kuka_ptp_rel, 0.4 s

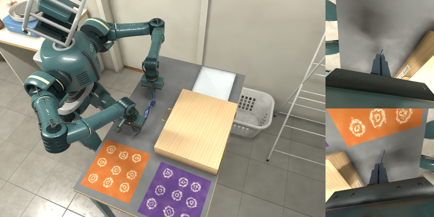R joints 108 40 -114 113 -80 68 -21, 411 -131 86, 0 9 -100, -100 0 0, 2. L joints 85 37 -87 113 -92 87 -10, 404 98 86, 0 -9 -100, 100 9 -1, 2. Torso joints 352. Base. Camera 827 -661 1091, -27 55 -79, 92 38 -5

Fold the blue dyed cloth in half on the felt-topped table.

R: PTP_REL {A1 4.19, A2 2.51, A3 -0.35, A4 7.97, A5 1.00, A6 0.45, A7 4.89}
R: GRIP(0.0)
L: PTP_REL {A1 1.43, A2 1.61, A3 1.46, A4 7.75, A5 1.93, A6 1.65, A7 6.20}
L: GRIP(3.2)
SET_torso({t1 -1.0})
